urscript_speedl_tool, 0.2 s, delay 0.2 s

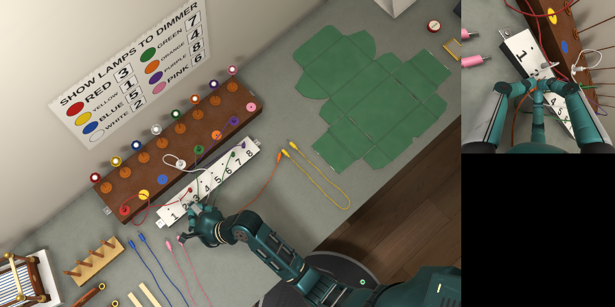R -114 1386 263, -51 63 58, 45 -38 81, 6, tips 0 -12 152, 7 4 149, -13 7 152. Base. Camera 2211, 0 96 30, 100 0 0

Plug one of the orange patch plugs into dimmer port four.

speedl(in_tool([-0.013, -0.006, 0.005, 0.00, 0.00, 0.00]), a=5)
rq_move(219)
set_thumb([0.000, 0.000, 0.000])
set_index([0.007, 0.005, 0.004])
set_middle([0.000, 0.000, 0.000])
set_base([0.000, 0.000, 0.00])
